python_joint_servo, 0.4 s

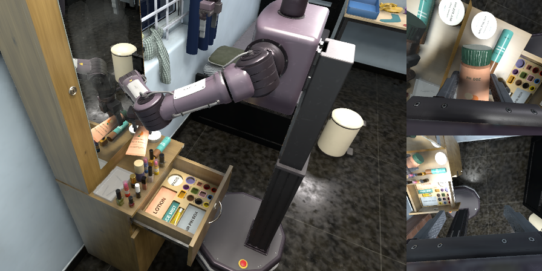R joints 153 45 -130 123 -76 40 158, 392 -210 1242, 0 0 -100, 0 -100 0, 110. L joints 60 28 -82 72 -68 -21 54, 528 115 868, 7 -10 -99, -95 -31 -4, 56. Torso joints 854. Base. Camera -35 886 1730, 25 -69 -68, -91 -41 8
right.servo_j([2.679, 0.777, -2.268, 2.146, -1.327, 0.694, 2.754])
right.gripper.move(0.110)
left.servo_j([1.054, 0.482, -1.428, 1.253, -1.180, -0.362, 0.947])
left.gripper.move(0.056)
torso.move(0.854)
base.move(0.000, 0.000, 0.000)

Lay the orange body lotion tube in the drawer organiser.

right.servo_j([2.680, 0.775, -2.268, 2.144, -1.329, 0.697, 2.752])
left.servo_j([0.930, 0.742, -1.317, 1.669, -1.281, -0.438, 1.572])
left.gripper.move(0.051)
torso.move(0.852)
